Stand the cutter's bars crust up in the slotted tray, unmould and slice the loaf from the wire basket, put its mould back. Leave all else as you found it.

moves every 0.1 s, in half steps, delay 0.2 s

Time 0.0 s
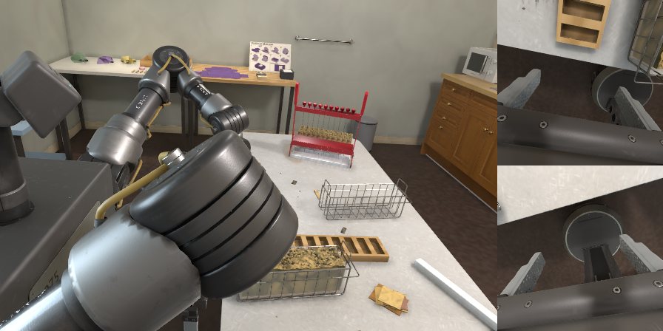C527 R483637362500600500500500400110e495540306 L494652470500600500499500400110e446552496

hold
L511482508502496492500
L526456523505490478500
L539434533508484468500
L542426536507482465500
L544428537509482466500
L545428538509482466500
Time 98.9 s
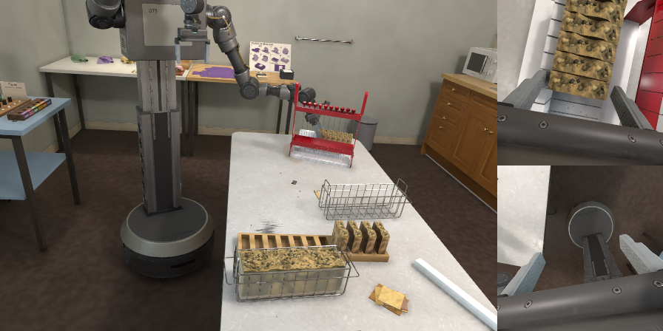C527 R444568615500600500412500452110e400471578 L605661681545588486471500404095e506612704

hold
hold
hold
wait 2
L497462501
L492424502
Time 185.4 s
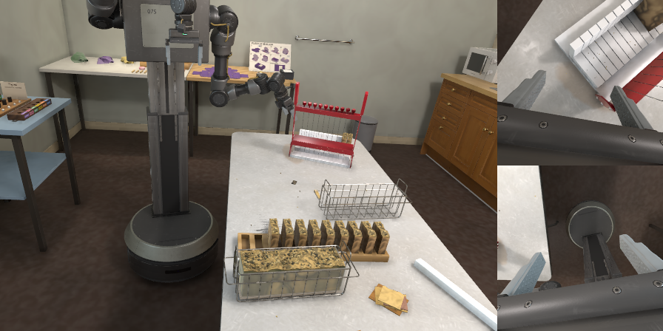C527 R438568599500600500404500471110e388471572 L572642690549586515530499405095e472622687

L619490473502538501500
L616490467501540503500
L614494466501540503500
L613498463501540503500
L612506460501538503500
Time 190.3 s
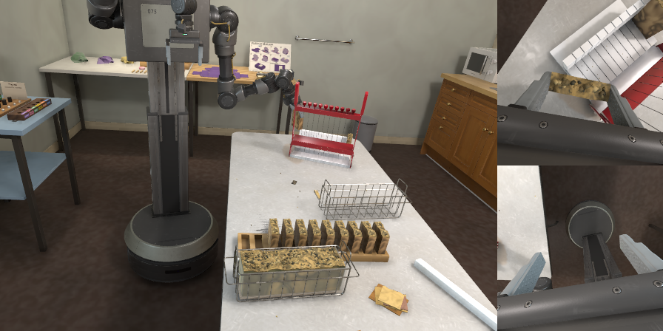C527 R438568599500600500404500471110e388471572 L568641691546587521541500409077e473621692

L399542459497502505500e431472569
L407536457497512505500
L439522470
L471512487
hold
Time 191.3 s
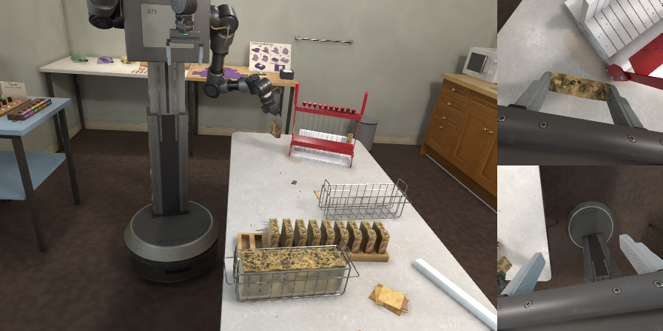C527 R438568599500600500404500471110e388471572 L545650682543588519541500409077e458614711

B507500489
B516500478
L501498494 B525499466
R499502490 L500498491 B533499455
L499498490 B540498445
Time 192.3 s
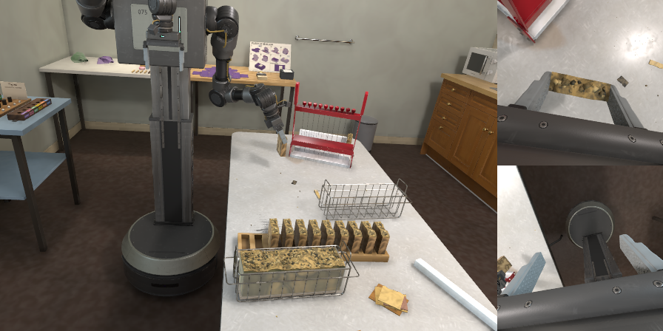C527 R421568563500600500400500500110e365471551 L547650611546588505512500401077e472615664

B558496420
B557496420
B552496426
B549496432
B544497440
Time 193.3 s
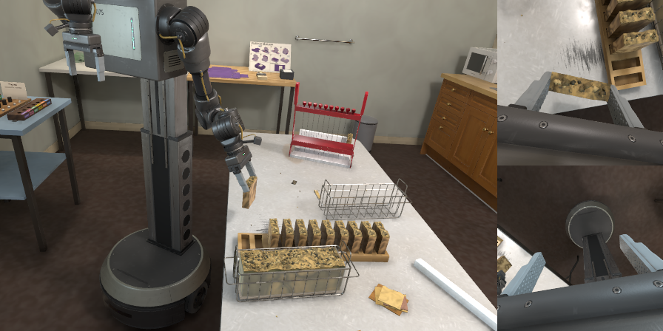C527 R373568519500600500411500545110e318471534 L508650506544588485466501406077e465615587

hold
hold
hold
hold
hold
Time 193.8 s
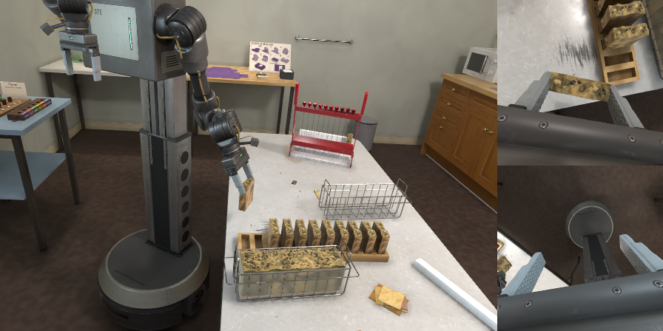C527 R373568520500600500411500545110e318471534 L507650506544588484465500406077e464614586

hold
hold
L507500461500484500500
L515500417500470500500
L520500391500462500500
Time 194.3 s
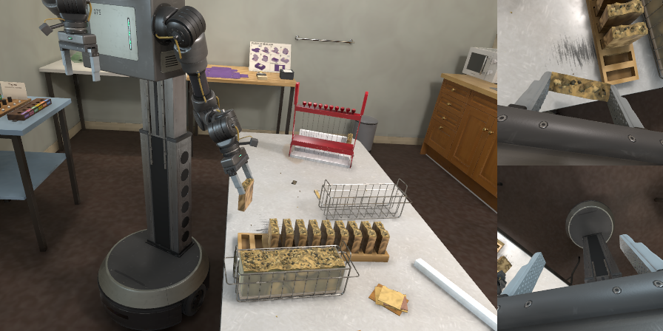C527 R372568520500600500411500545110e317471534 L507650504544588485469500405077e466615583

L523508390500462500500
L532520399500464500500
L538534416500468500500
L541546445497478501500
L538548473498490499500
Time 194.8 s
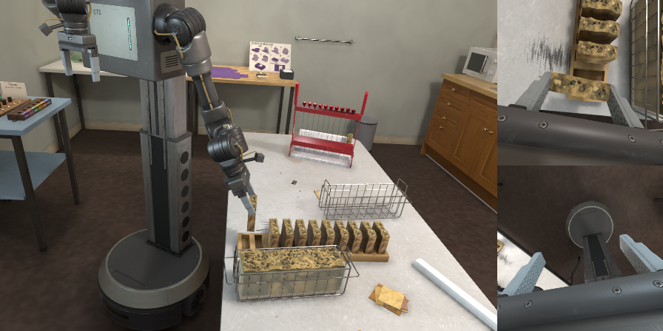C527 R372568519500600500411500545110e317471534 L514654478547588501501501400077e481617552

L525534491
L510514499500500500500
hold
hold
hold
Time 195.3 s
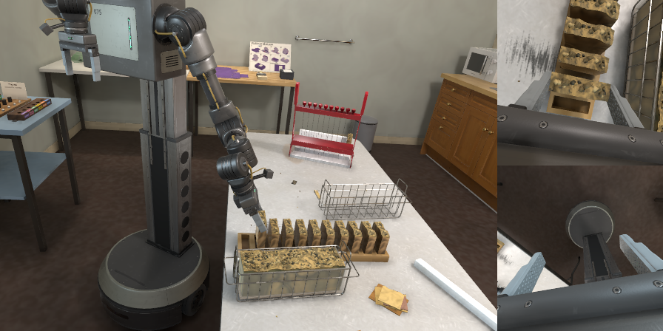C527 R373568520500600500411500545110e317471534 L520662474547588503506500400077e488615548

L499500502
L497506501
L497510501
L497510501
L497510501
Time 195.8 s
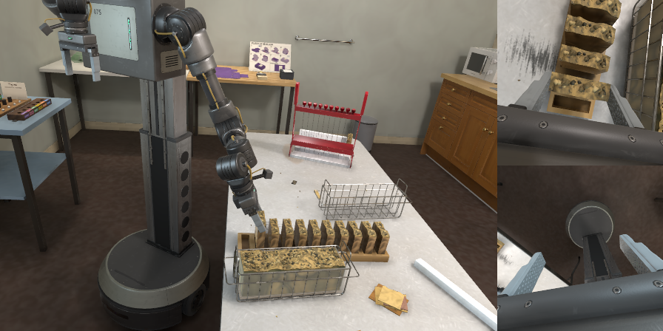C527 R373568520500600500411500545110e317471534 L519663474547588503506500400077e489614548

L497510501
L499512502
L499512502
L499512502
L500510500499500502500
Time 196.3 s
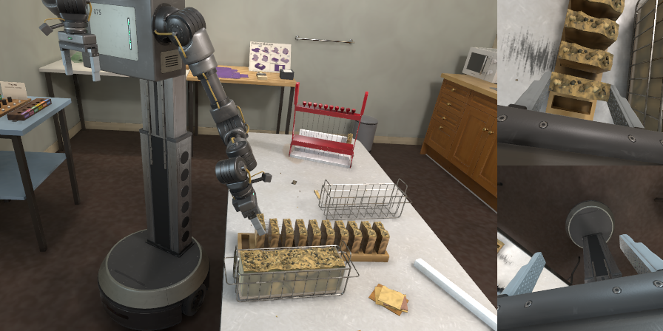C527 R373568520500600500411500545110e317471534 L519666474547588503505500400077e491613548

L498510499
L498508499
hold
hold
hold
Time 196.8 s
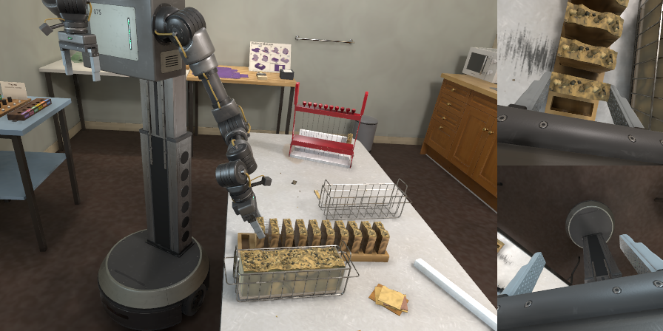C527 R373568520500600500411500545110e317471534 L519668474547588503505500400077e491613548

L499500502500500500518
hold
hold
hold
hold
hold
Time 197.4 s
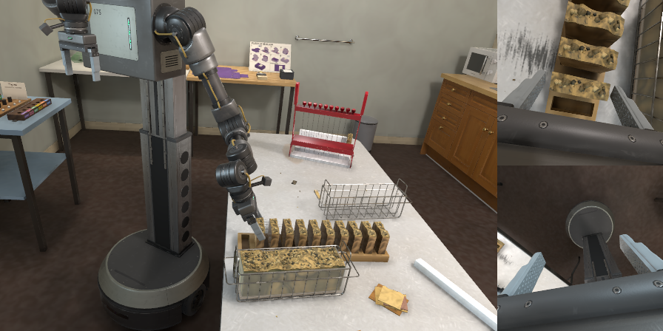C527 R373568520500600500411500545110e317471534 L519668474547588503505500400095e491613548

hold
hold
L501500498
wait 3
L498464499
L496430500
L488408505498502499500e444524495
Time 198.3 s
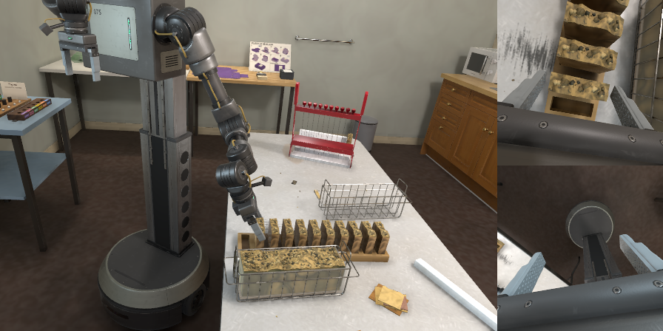C527 R373568520500600500411500545110e317471534 L520668474547588503505500400095e490613548

L479410518500506500500e440524502
L471438546501516498500e446520541
L462474575500528496500e457512588
L459500594501536494500e468498623
L459508598500536496500
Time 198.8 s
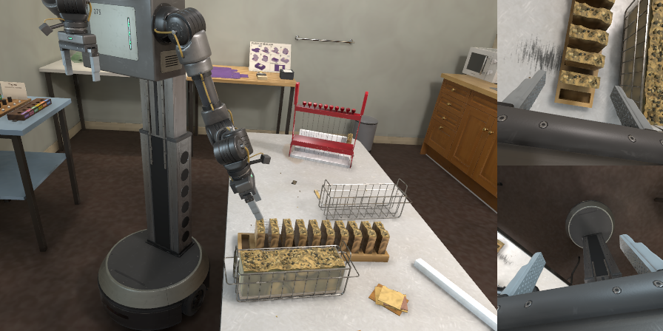C527 R372568519500600500411500545110e318471534 L513649481547588496494499400095e477619556

L454504593502536501500
L453500588502534505500
L467498553
L487498520502508501500
hold
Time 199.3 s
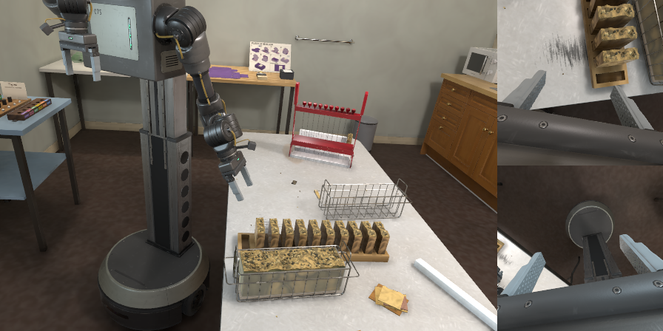C527 R373568520500600500411500545110e318471534 L504650502544588484467499405095e466615584

L503502499500500500500
hold
hold
hold
L498500499
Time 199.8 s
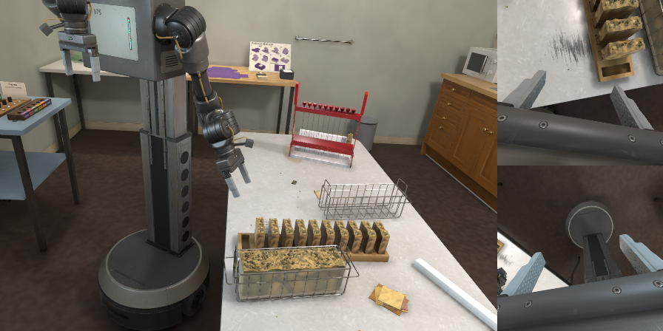C527 R373568520500600500411500545110e317471534 L503650503544588484466500406095e467614584

B500500501
B496500506
B487500517
B477499528
L504500509 B467499535
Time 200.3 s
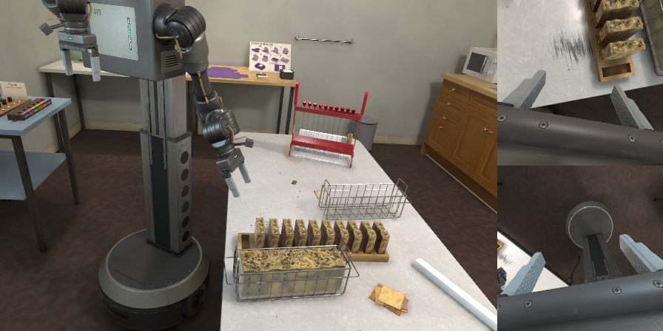C527 R374568520500600500410500544110e320471533 L505650505545588485468500405095e468615588

B459499543
L502498508 B453499552
R501500503 B447498563
B443498569
B440497574
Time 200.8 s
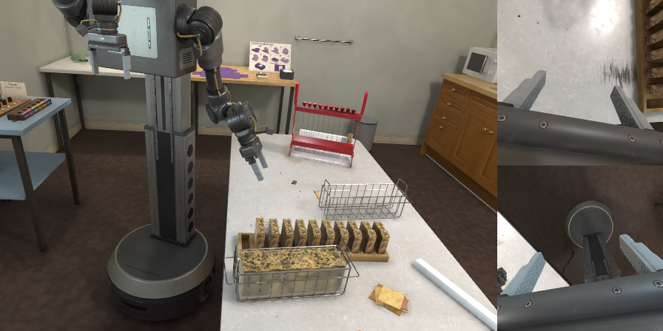C527 R396568536500600500404500527110e342471540 L527650546547588493486500401095e475614623

B439497577
L500498504 B440497576
L499498502 B442497573
B446498570
B452498564
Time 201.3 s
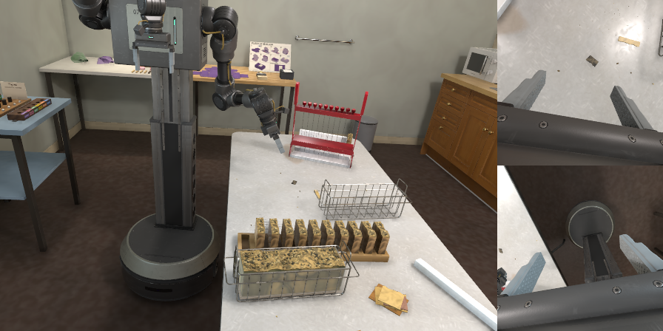C527 R422568568500600500400500499110e369471557 L546650613547588506514499401095e474614673

B458498557
R499500497 L499500497 B467499545
R498500495 B474500533
L499498493 B484500521
B494500511
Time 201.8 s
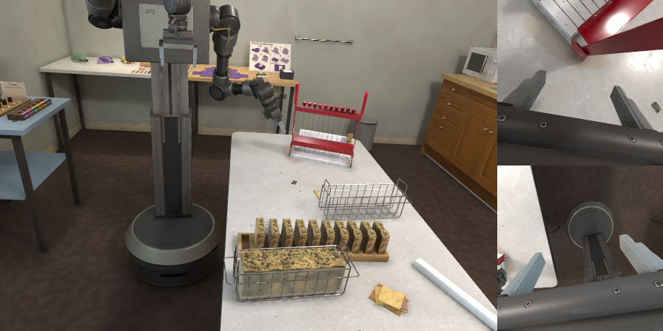C527 R435568594500600500402500479110e384471571 L547650664545588515533499406095e466614705

R498502492 L499498493
L499500493
hold
hold
L500500504
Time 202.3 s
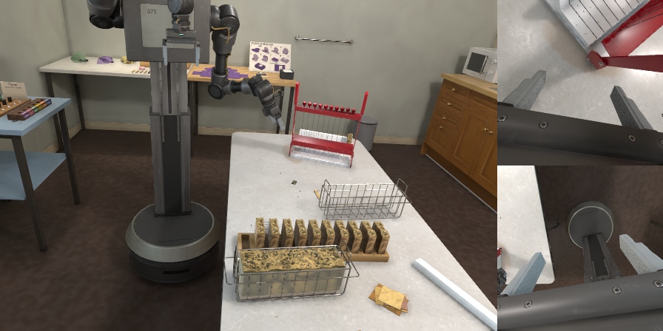C527 R436568596500600500403500477110e385471572 L546650668544588516535500406095e466615707

hold
hold
hold
hold
L502498508500498500500
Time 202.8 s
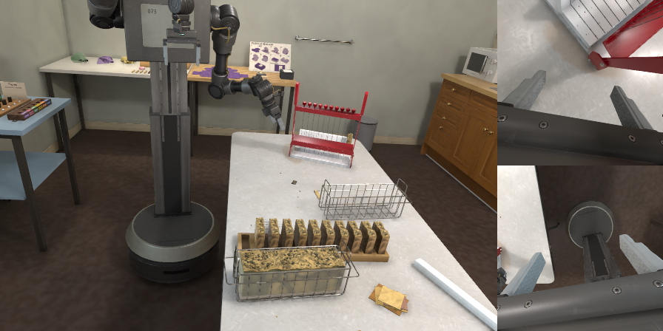C527 R436568597500600500403500476110e385471572 L546650669544588516536500407095e466614707

L518484542501492498500
L536472576502486496500
L553464592502484496500
L564466587503490495500
L585472566503500495500
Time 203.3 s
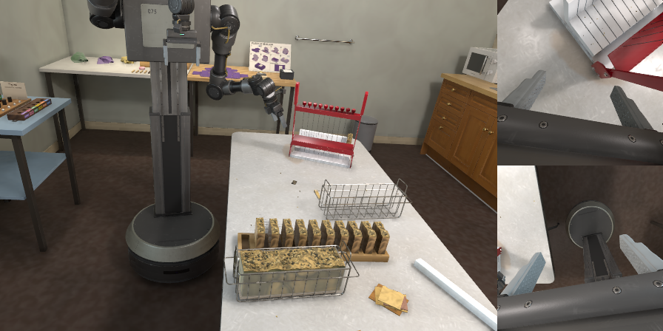C527 R436568597500600500403500476110e385471572 L551646679544588520541500409095e461617700

L603478544504512493500
L616486517503524495500
L617490497504532497500
L617490481503536499500
L617490472503538499500
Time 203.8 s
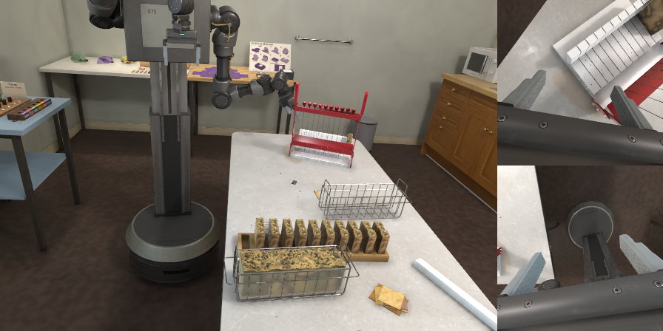C527 R436568597500600500403500476110e385471572 L574642690548586516533499406095e478623678

L616492467500538500500
L614494466499538502500
L611498462500538504500
L612500460500538504500
L609506461501538503500e605452520
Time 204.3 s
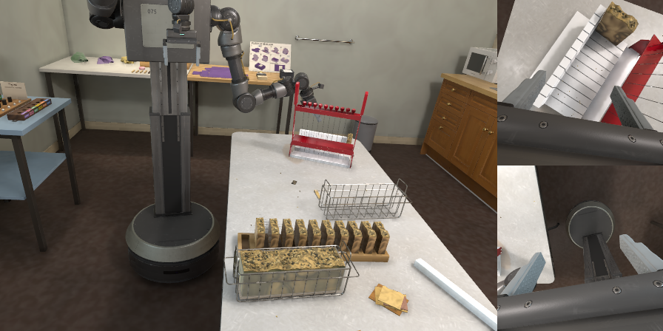C527 R436568597500600500403500476110e385471572 L603641683550586500502499400095e508617665

L607514462501534503500e597448534
L601530464501528503500
L592540468501520503500
L555530482500510500500
L522510494
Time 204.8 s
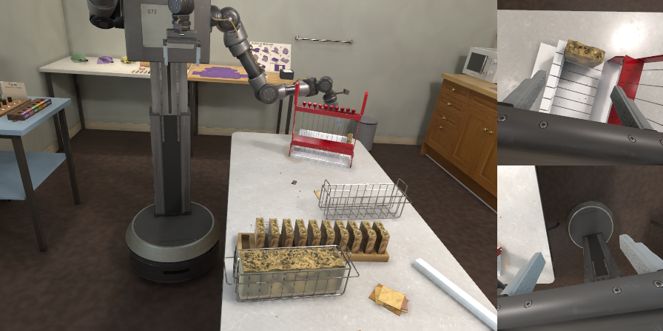C527 R436568597500600500403500476110e385471572 L630646673545588487473500404095e532604673

L501500498
hold
hold
hold
hold
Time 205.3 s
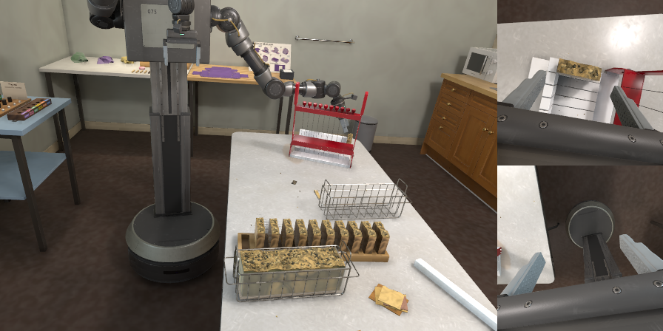C527 R436568597500600500403500476110e385471572 L634648671545588486471500404095e534602674

L502500501
hold
hold
hold
hold
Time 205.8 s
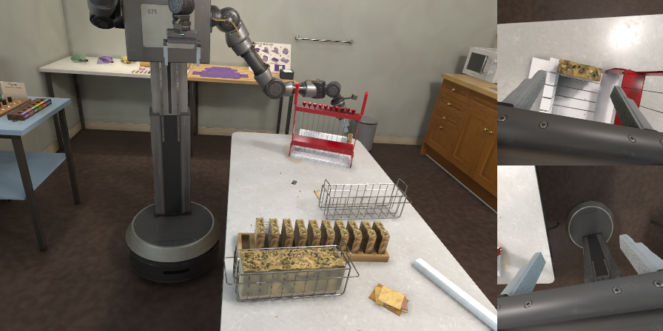C527 R436568597500600500403500476110e385471572 L635648671545588486471500404095e534602674

hold
L514526496
L524552493
L532566492
L531560494
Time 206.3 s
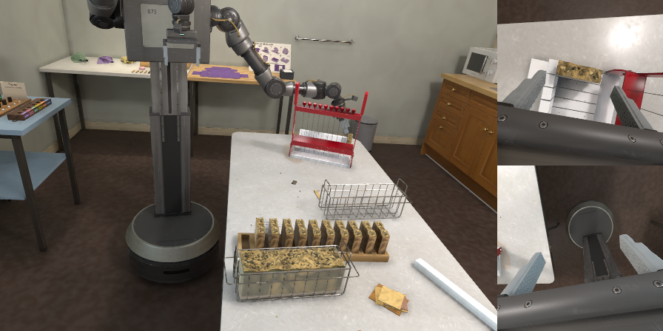C527 R436568597500600500403500476110e385471572 L637653671545588486470500404095e536600675

L521538495
L507514499
hold
hold
hold
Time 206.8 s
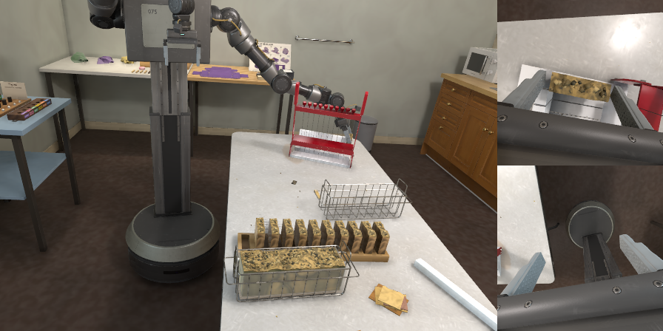C527 R436568597500600500403500476110e385471572 L641662670545588486470500404095e542595676

hold
L500502500500500500470
L500500500
hold
hold
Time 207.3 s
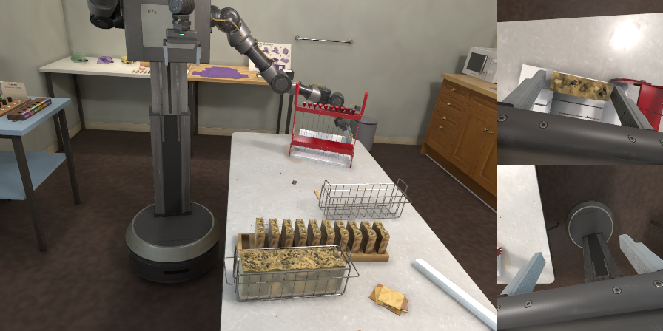C527 R436568597500600500403500476110e385471572 L641662670545588486470500404083e542595676

L500498500
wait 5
L498496499
hold
hold
hold
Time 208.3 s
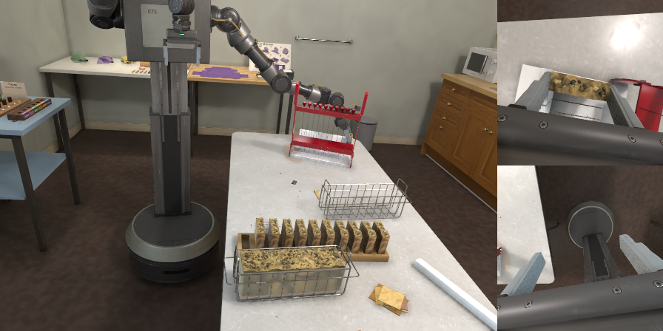C527 R436568597500600500403500476110e385471572 L641662670545588486471500404077e542595676

L495458502
L489418503
L473396508500498500500
L451400515500494500500
L423426525500482500500
L401456533501472498500
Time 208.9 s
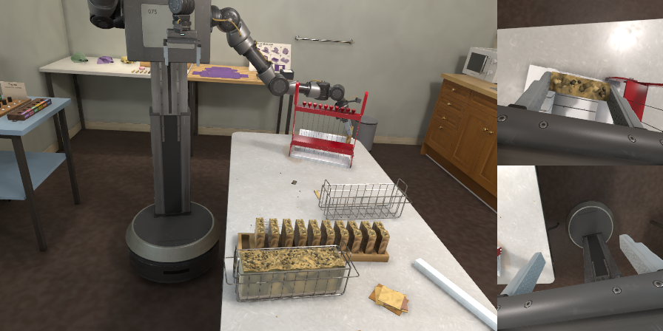C527 R436568597500600500403500476110e385471572 L638646671545588486472500404077e536601674

L388480535501464498500
L384488538500462500500
L384494538498460499500
L383498539499458497500
L382500538501458498500
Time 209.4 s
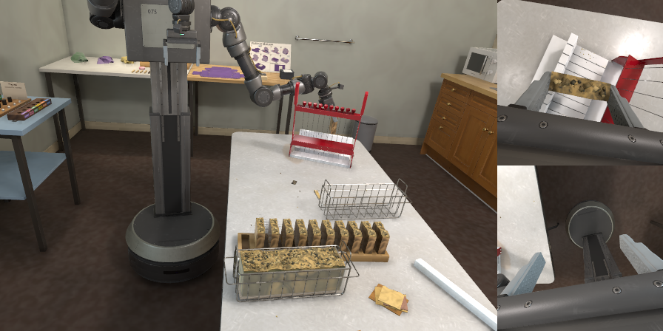C527 R436568597500600500403500476110e385471572 L613637679548588499498500400077e512615668

L383502537500460500500
L381506536500460500500
L378512532500460500500
L380520524500462500500
L382530516500466500500
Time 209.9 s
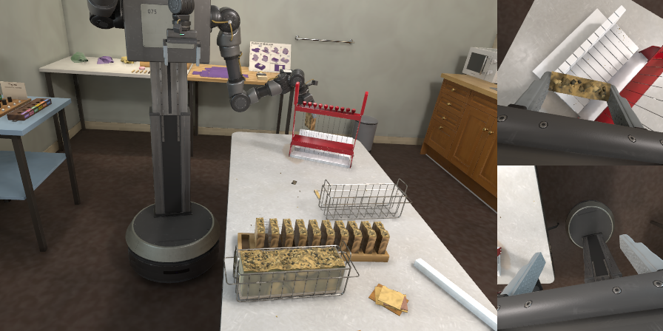C527 R436568597500600500403500476110e385471572 L584638689547587516533500406077e485622682

L383538498499476502500
L388542480
L393540458498504504500e429458582
L403534452498514504500e456454581
L434524462498512504500e476470548
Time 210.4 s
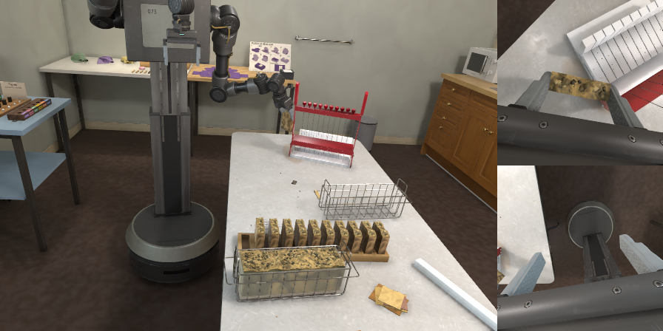C527 R436568597500600500403500476110e385471572 L555646689543587525551500414077e463613709

L472512485
hold
hold
hold
hold
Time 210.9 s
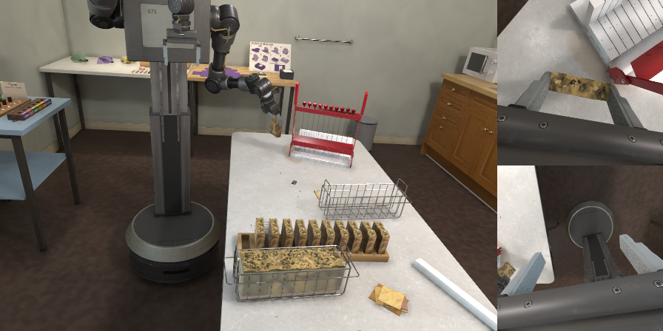C527 R436568597500600500403500476110e385471572 L544650683542588522546500411077e460610715

hold
hold
hold
hold
L497500501 B504500494
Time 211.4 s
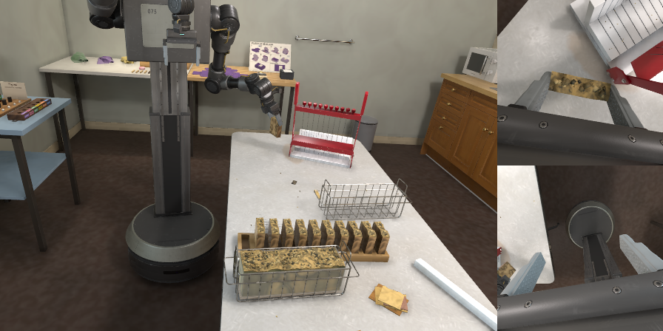C527 R436568597500600500403500476110e385471572 L544650683542588522546500411077e460609715

B511500484
B519500472
L500498491 B526499461
R499502490 B534498450
L499498493500502500500 B541498441
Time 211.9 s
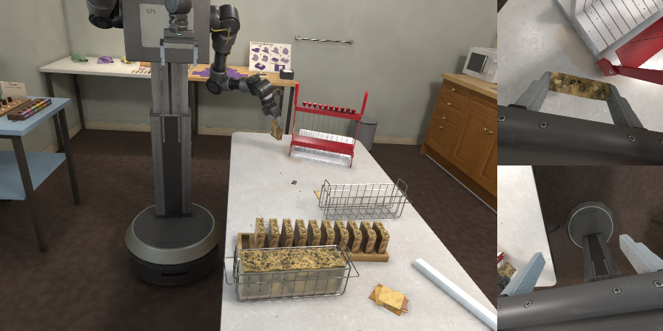C527 R432568589500600499401500483110e380471567 L546650667544588519539500408077e464609705

B545497436
R496500498 B550497428
L499496497 B553496422
B556496420
B557496417
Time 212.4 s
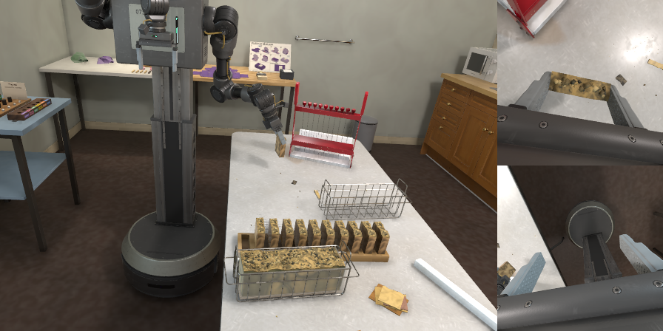C527 R415568561500600500400500508110e358471553 L544650610547588507515500401077e473610666

B556496420
B554496421
B552496425
B548496430
B543497438
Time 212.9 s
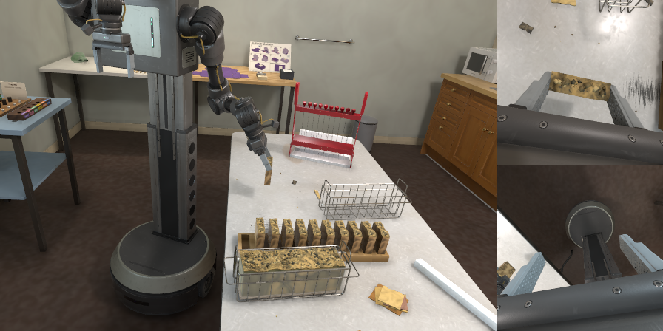C527 R385568534500600500407500536110e329471543 L523650543547588493486500401077e472610618

L500498504 B538498447
B532498457
B524499466
R503498506 B516499477
L504498505 B508499489
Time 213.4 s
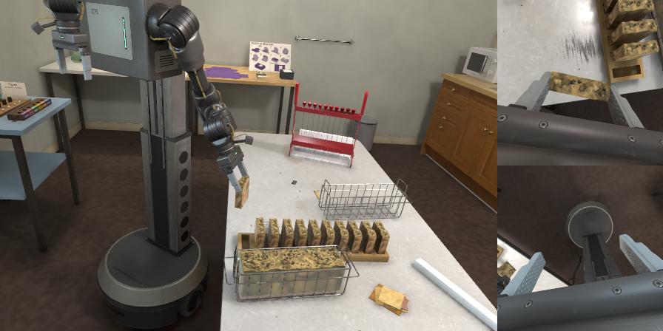C527 R362568522500600500415500553110e309471542 L500650505545588485468500405077e464610589

R506498506
L504500505
hold
hold
hold
